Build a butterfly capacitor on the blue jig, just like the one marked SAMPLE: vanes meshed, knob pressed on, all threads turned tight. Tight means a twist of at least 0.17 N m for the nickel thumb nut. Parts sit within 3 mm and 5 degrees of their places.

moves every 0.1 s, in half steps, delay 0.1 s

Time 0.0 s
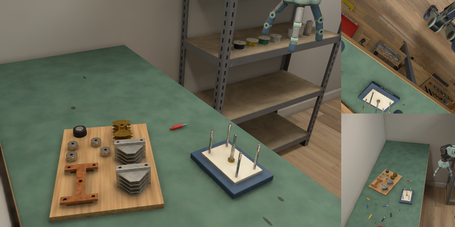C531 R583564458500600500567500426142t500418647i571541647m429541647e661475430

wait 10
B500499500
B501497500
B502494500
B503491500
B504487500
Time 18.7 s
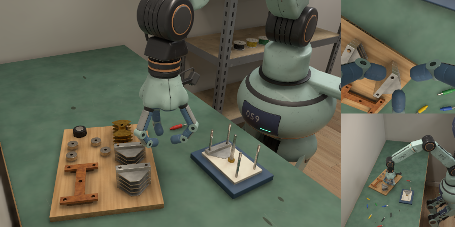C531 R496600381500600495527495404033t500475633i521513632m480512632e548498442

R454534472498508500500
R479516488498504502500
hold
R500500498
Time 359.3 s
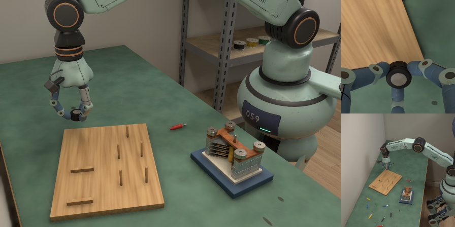C531 R445604420500600500427500568026t500480646i519511646m482510646e521517454

R576442480
R603464475
R618484470
R626496466
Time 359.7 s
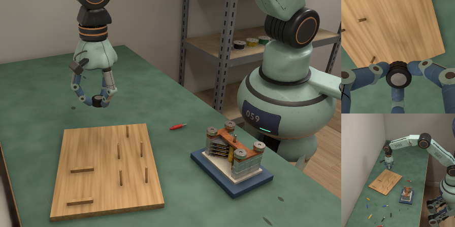C531 R463593415499600500427500568026t500480646i519511646m482510646e533501454

R624500467
R624500467
R624500468
R624500468
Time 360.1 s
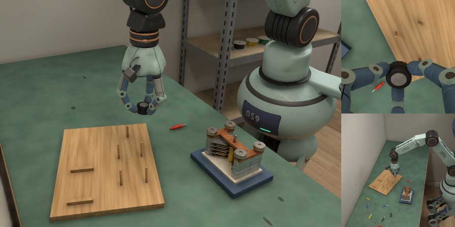C531 R491593407499600500427499568026t500480646i519511646m482510646e549489455

R622500467
R622500467
R620500467
R616500468
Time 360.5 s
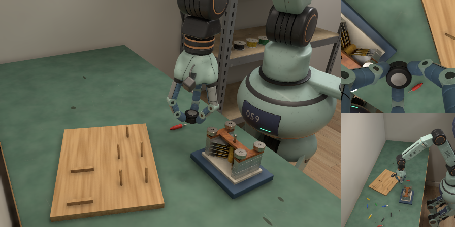C531 R518593400499600500427499568026t500480646i519511646m482510646e562482456

R597502474
R576506480
R543512488
R519518494
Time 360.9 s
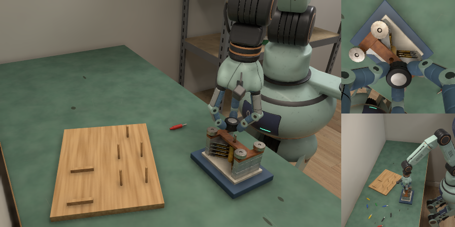C531 R537594394499600500427499568026t500480646i519511646m482510646e570479457

Rt500517492i478486486m524489486
hold
R500500500
hold
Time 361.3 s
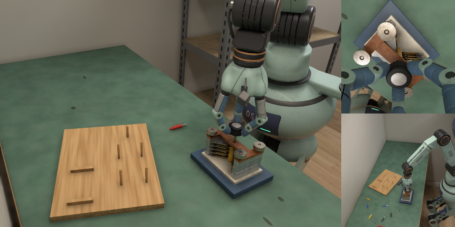C531 R539596394500600500427500568026t500480646i519510646m482511646e570480456

hold
R500504500502500498500
R502506500503502495500
R502506500i476488487m522488487
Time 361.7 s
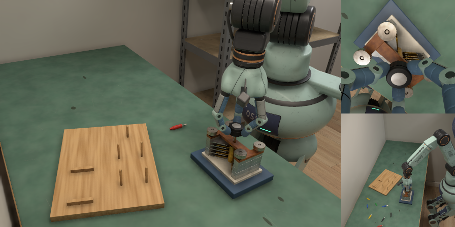C531 R539596394501600501427500568026t500480646i520510646m483511646e569480456

R500504500500500500500
R500506500
R500510500
R500512500
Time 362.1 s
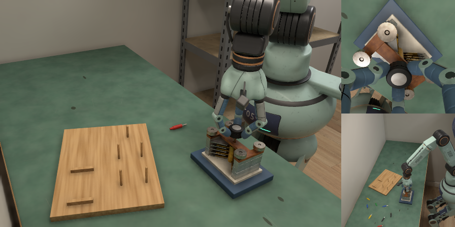C531 R539598394502600501427500569026t500480646i519511646m482510646e569481455

R500510500
R500510500
R500510500
R500506500
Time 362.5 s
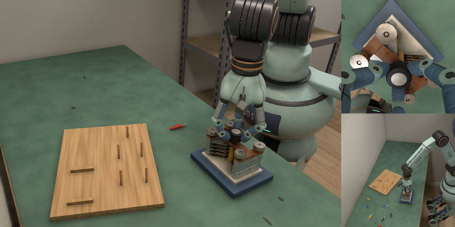C531 R539600394502600501427500569026t500480646i519511646m482510646e568481453

hold
R500504500
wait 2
R500508500
R500512500
R500518500
R500520500
R500522500t500517492i477487487m522487487
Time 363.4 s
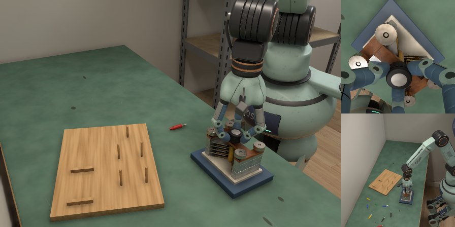C531 R539601394501600501427501569026t500480645i519511646m482510645e568482453

hold
R498512500
R498504500
R500502500
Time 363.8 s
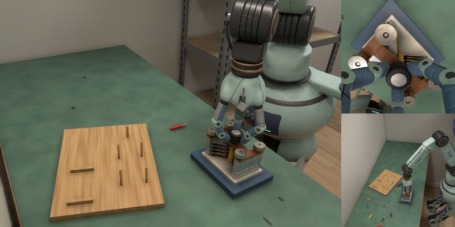C531 R539601394501600501427501568026t500480645i519510645m482510645e568482453

R500498500
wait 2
R500498500t500513494i482490491m517490491
R500496500t500505498i494496497m506497497
Rt500499500i501500500m499500500
R500492500t500497500i502502500m497501500
R500478500t500495500i504502500m496502500
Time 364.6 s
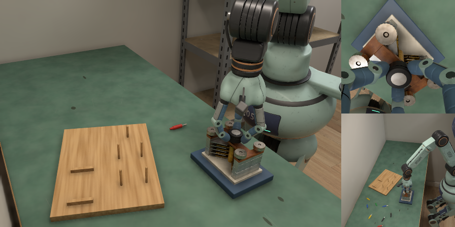C531 R539600394502600501427500569028t500478646i520511646m481511646e568482453

R500462498t500484500i512508500m487508500
R495440487t500486501i512507500
R492422471i508505500
R488416445
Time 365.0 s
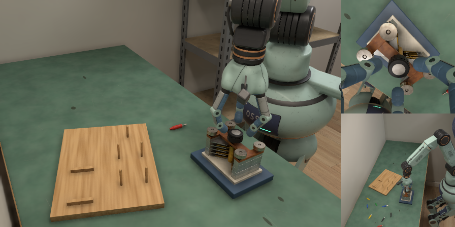C531 R539592393501600501427500569052t500465646i529517647m471516646e570480456

R484418426m499501500
R485438434
R492458455
R496478478
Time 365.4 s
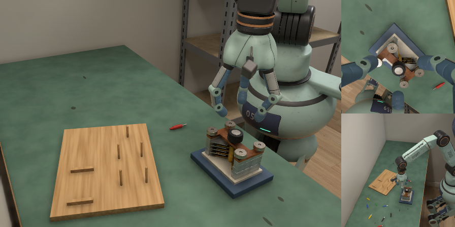C531 R535575380501600501427500569059t500462647i532518647m467519646e569481453

hold
hold
hold
hold
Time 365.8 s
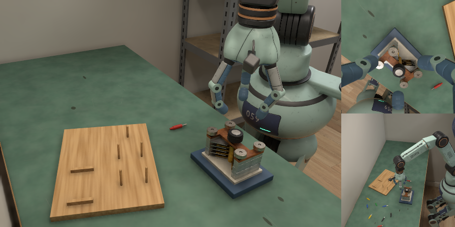C531 R535572377502600501427500569059t500462647i532518647m467519646e569482451

hold
hold
hold
hold
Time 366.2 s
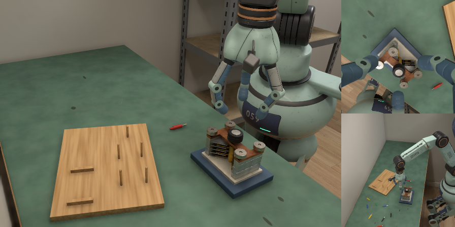C531 R535572377501600501427500569059t500462647i532518647m467519646e569482451

hold
hold
hold
hold
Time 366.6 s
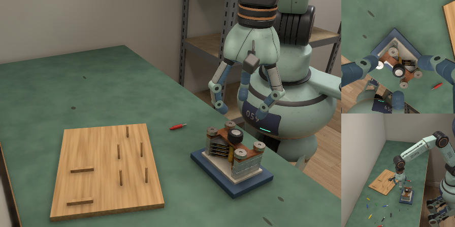C531 R535572377501600501427500569059t500462647i532518647m467519646e569482451

done
